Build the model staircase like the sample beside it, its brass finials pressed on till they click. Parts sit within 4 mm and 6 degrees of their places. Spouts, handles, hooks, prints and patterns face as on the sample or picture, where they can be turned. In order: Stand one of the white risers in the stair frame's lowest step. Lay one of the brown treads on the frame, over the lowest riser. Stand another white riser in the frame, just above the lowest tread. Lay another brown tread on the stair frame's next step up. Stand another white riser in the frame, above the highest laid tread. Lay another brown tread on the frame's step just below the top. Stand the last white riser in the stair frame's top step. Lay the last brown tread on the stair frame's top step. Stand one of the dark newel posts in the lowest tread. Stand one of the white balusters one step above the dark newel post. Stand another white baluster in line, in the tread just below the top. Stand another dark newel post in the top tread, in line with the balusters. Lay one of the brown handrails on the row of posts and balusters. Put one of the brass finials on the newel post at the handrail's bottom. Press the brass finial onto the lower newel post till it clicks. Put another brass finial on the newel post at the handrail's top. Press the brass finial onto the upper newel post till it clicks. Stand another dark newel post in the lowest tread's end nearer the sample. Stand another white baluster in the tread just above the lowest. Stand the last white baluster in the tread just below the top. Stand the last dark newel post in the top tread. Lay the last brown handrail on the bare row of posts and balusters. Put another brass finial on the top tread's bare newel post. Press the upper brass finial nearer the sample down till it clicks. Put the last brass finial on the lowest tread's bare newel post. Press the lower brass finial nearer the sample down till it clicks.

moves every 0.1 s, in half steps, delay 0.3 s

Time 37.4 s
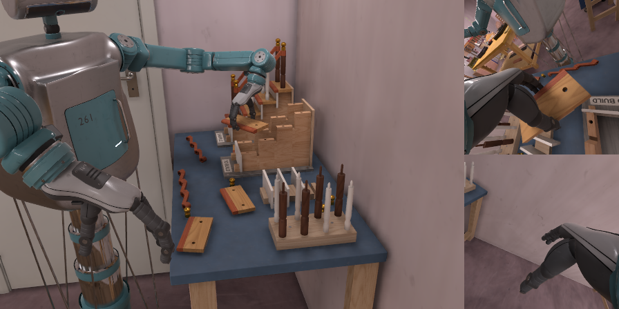C525 R463583362506600500599494487096t515488623i521606624m504606625e379570389 L508620585504600503574495566073t515500625i521412625m505411625e463573624

L495578573503544500500
L498592551503532500500
L499588528503522500500
L500574513
L499552504501504498500
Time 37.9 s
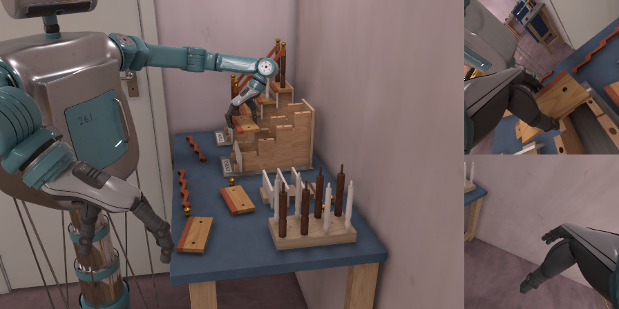C525 R463583362506600500599494487096t515488623i521606624m504606625e379570389 L507631607504600500597496522073t515500625i521412625m505411625e464573623

L500530503
L500514500
L500504500
hold
hold
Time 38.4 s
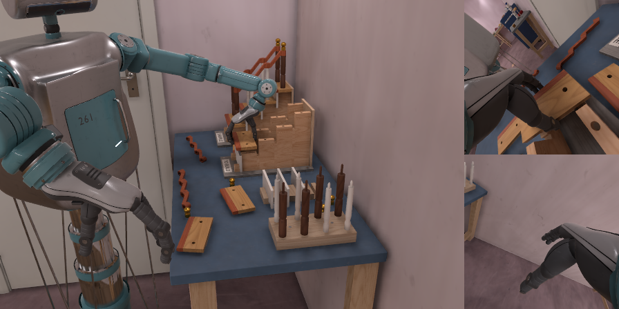C525 R463583362506600500599494487096t515488623i521606624m504606625e379570389 L507648611505600500599495512073t515500625i521412625m505411625e465579619

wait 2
L500504503499498502500t502476500i499517499
L502510504497498503500
L502516501
L500518500
L500516500
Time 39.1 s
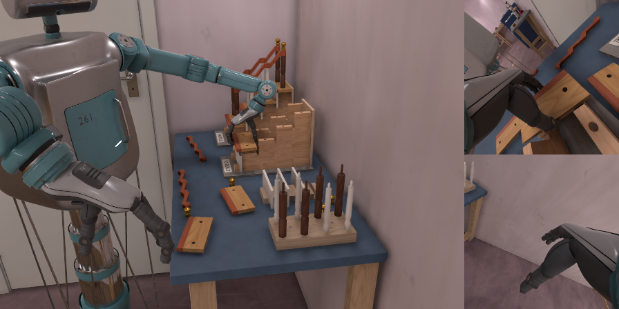C525 R463583362506600500599494487096t515488623i521606624m504606625e379570389 L507650611504600500599496513073t515500625i521412625m505411625e465579619

L500512500
L500508500
hold
hold
hold
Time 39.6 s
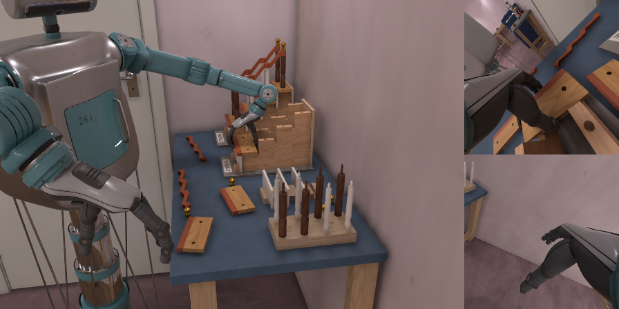C525 R463583362506600500599494487096t515488623i521606624m504606625e379570389 L508653611503600499599497513073t515500625i521412625m504412625e466581617

hold
L500498500
L500488500
L500482500
L500478500
hold
L500494500
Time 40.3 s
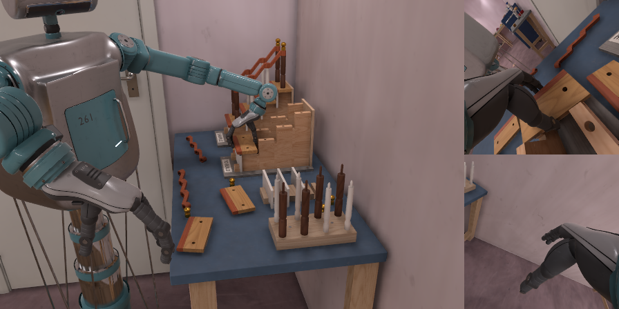C525 R463583362506600500599494487096t515488623i521606624m504606625e379570389 L508652611503600500599497513073t516500625i521412625m504412625e466581617

hold
Lt500476500
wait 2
L500504500
L501510498499502502500
L498516499
L500516500
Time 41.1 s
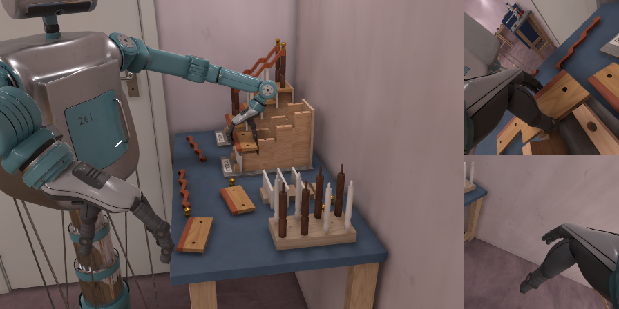C525 R463583362506600500599494487096t515488623i521606624m504606625e379570389 L508649611503600499599497513073t515500625i521412625m504412625e466580618

L500514500
L500512500
hold
L500502500
hold
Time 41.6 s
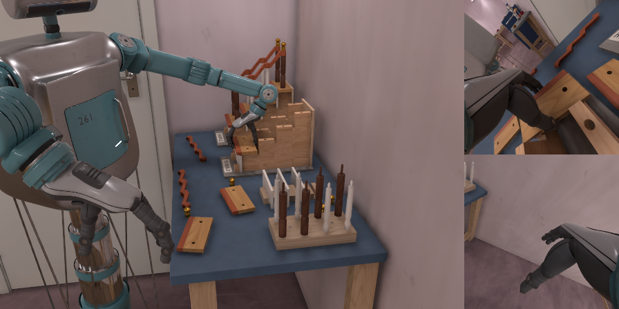C525 R463583362506600500599494487096t515488623i521606624m504606625e379570389 L508653611503600499599498512073t515500625i521412625m504412625e466581616

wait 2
L500502500t500488501i500508500m500504500
Lt501500500i500501500m500501500
L500502500t500501500i500499500m500499500
Lt500501500i500498500m500498500
Lt500501500i500498500m500497500
L500500500t500499500i499500500m500499500
L500492500t500504500i500493500m500493500
L500478500t500498501i500502501m500503500
L498458499501496498500t500490500i501510500m500509500
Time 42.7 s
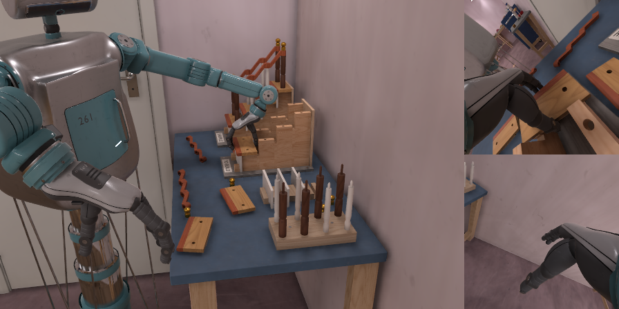C525 R463583362506600500599494487096t515488623i521606624m504606625e379570389 L508654611503600499599497512079t515503624i521410625m504409625e466582616

L498440496501488498500t500488500i500512500m500512500
L501430490500474500500t500490500i500510500m500512500
L506428481500458500500t500491500i500510500m500512500
L511440472500446500500t500490500i500512500m500512500e496474517
L513452464502442501500t500490500i500512500m500512500
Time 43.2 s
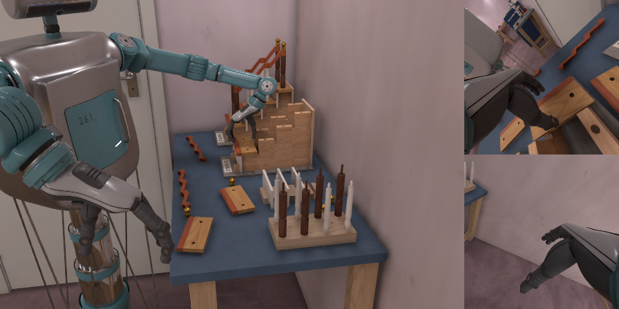C525 R463583362506600500599494487096t515488623i521606624m504606625e379570389 L507644611504600500598496518062t515495625i521418625m504417626e465578620

L517466456501438498500t500490500i500506500m500506500
L519478453501438498500t500490500i500504500m500504500
L519488453501438498500t500496500
L521492452501438498500t501492498i500508498m500505498
L522490450501438496500t500498500i500501500m500501500
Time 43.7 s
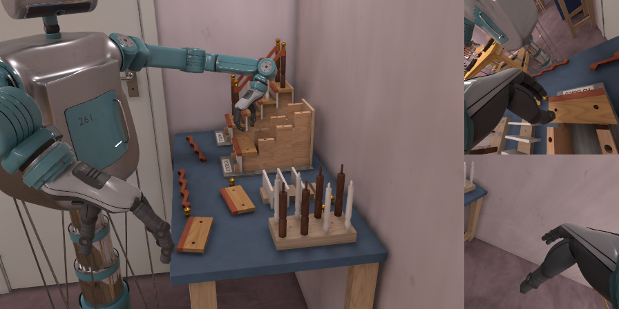C525 R463583362506600500599494487096t515488623i521606624m504606625e379570389 L511631602504600503577495563035t515481625i521432626m504432626e463573624

L522488450501438496500t500496499i500502499m500501499
L522484453500438497500t500490498i500505499m500502500
L525484456498438496500t499500500i500499500m500499500
L530490460498438496500t500494499i500502500m500501500
L534500463498438496500t500503501i500495501m500498500
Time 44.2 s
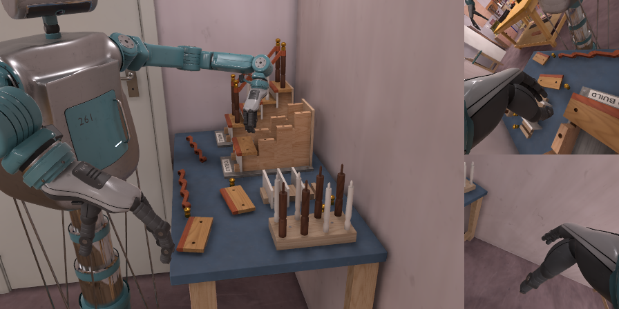C525 R463583362506600500599494487096t515488623i521606624m504606625e379570389 L516628589504600507531492595024t515474624i521436625m504435625e460572628

L537510466498436496500t500502501
L537518466498438496500m500498501e500498500
L537520466495438496500
L536522468495438496500
L533526468495438496500
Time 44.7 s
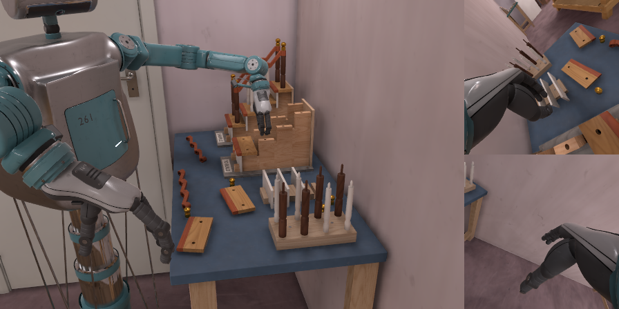C525 R463583362506600500599494487096t515488623i521606624m504606625e379570389 L525627579502600508474493596022t515472624i521435625m504434625e457571630

L533526468495438496500
L533528468495438496500
L535526469497436497500
L535528469496436499500
L535528469494436498500
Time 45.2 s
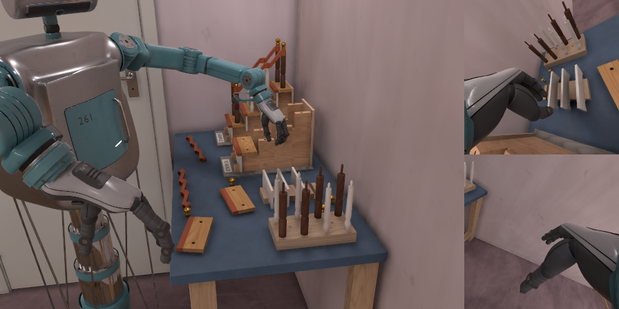C525 R463583362506600500599494487096t515488623i521606624m504606625e379570389 L534634570501600506426497568024t515473624i521434625m504433626e459574627

L534530466496438499500
L537534466496438499500
L541538462497446497500
L542542460498456499500
L536540465500472500500
